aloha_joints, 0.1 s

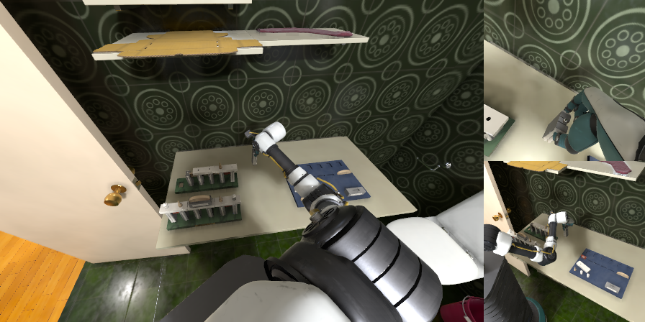R joints 13 42 90 30 -66 34, 509 -497 186, 9 15 -98, 87 -49 0, 20, tips 15 23 124, 14 70 125, 7 45 63, -10 43 56, -22 41 51. Torso joints 461. Base. Head -38 46. Camera 54 -56 764, 55 -43 -72, -62 -79 0
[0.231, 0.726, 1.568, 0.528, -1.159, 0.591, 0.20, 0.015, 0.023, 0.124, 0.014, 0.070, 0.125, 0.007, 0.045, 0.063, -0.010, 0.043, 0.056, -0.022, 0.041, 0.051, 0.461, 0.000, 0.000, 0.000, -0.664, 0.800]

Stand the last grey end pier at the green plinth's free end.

[0.365, 0.549, 1.529, 0.360, -1.256, 0.557, 0.05, 0.017, 0.044, 0.119, 0.018, 0.048, 0.119, 0.007, 0.045, 0.063, -0.011, 0.043, 0.056, -0.021, 0.041, 0.051, 0.461, 0.000, 0.000, 0.000, -0.664, 0.800]
